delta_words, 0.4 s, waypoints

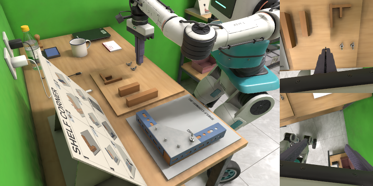R 89 252 1228, 0 100 0, -11 0 99, 128. L -2 444 784, -1 100 0, -57 -1 82, 3. Base. Camera 548, 0 63 78, 100 0 0

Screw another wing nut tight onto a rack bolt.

R right 0 L right 24 up 9 near 91 ccw 24 tipright 1 close 3 B500500500
